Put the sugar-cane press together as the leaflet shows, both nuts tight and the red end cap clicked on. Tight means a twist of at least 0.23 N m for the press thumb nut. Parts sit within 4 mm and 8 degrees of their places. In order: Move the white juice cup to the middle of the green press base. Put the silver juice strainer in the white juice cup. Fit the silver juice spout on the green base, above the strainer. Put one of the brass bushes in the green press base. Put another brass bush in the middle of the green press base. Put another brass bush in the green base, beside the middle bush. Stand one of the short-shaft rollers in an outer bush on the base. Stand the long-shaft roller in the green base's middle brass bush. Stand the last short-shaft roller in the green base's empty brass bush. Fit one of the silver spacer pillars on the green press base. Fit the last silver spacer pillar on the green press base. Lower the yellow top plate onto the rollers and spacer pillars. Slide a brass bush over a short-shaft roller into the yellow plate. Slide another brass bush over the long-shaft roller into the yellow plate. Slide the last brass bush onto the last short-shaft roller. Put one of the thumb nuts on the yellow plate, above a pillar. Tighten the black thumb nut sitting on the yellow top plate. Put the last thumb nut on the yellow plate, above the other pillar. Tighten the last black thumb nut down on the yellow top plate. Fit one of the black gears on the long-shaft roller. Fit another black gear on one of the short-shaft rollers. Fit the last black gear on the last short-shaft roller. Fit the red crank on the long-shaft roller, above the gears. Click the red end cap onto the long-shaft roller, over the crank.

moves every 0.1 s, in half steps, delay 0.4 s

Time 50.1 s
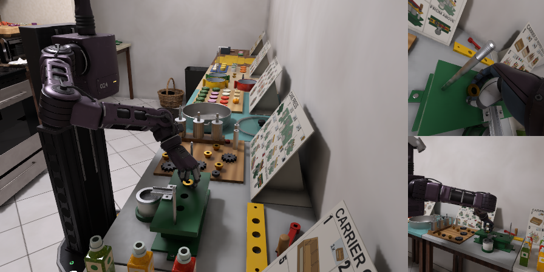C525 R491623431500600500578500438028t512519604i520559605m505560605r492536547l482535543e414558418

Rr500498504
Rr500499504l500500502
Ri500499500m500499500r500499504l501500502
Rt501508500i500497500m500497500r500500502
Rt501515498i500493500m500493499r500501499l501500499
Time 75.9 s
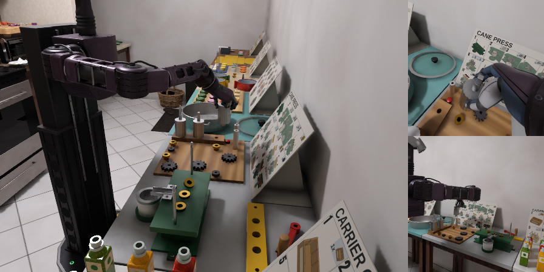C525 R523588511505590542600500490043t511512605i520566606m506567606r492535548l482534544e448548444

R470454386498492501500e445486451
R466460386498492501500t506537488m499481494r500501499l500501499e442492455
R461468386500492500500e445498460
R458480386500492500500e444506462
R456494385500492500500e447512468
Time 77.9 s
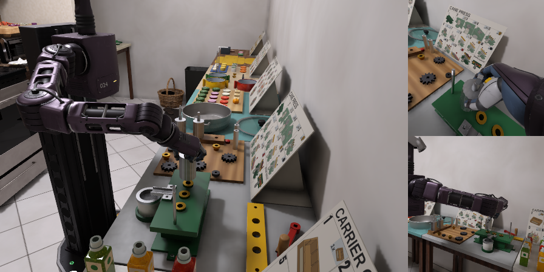C525 R491601430496591542599500511043t512512605i520566606m505567606r492536547l482535543e404560414

hold
R498492505
hold
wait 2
R499498503
R498502505500498500500
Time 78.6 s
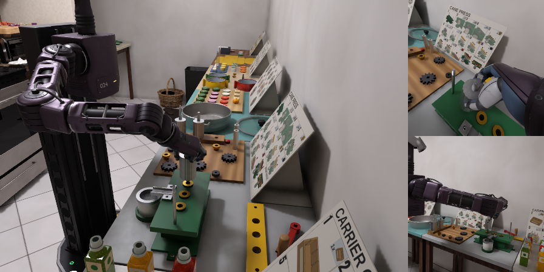C525 R491601431496591542599500511043t512512605i520566606m505567606r492536547l482535543e404560414

R498506505
R498506505
R499506503
R499508503497500499500
R499508503
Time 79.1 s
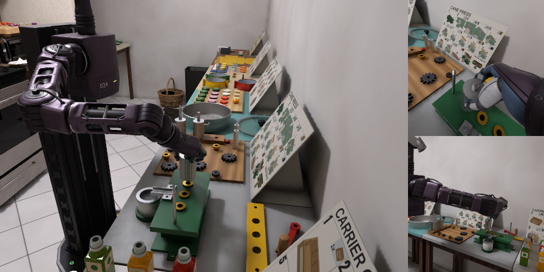C525 R491602431495591542599500511043t512512605i520566606m505567606r492536547l482535543e404560414

R497508504
R497506504
R497506504
R499506503
R499504503
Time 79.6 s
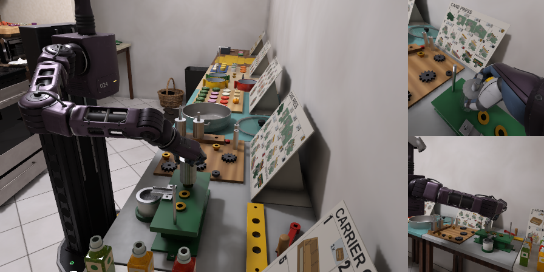C525 R491605431495591541599500511043t512512605i520566606m505567605r492536547l482535543e404561415

hold
hold
R499500503t503526494i499487498m500488497
R499498503t500506500i500497500m500497500
Rt500498500i500502500m500501500
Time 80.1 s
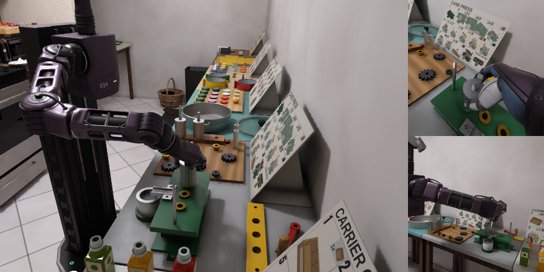C525 R491607431496591541599500511043t512511605i520566606m505567605r492536547l482535543e404562415

Rt500497500i500504500m500503500
Rt500493499i500507500m500506500r500500501l500500501
Rt501491499i500509499m500510499r500500503l500499503
Rt500495500i500504500m500506500r500499503
Rt500499500m500501500r500499505l501498504
Rt500502500i500499500m500498500l500499502
hold
Rr500500502l500500501
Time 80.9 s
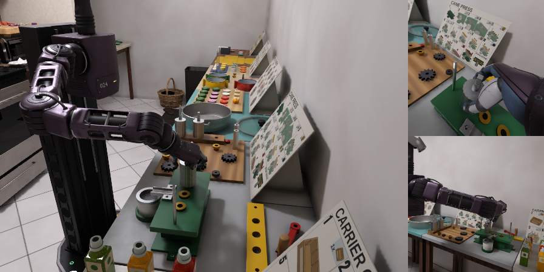C525 R491607431496591541599500511057t512504604i520574606m505574606r492535548l482535544e405562415

Rt500501500
R499494503r500499502l501500503
R499476503
R498452505t500496500i500504500m500504500e499472494
R497420515500498500500
R495398532500496500500
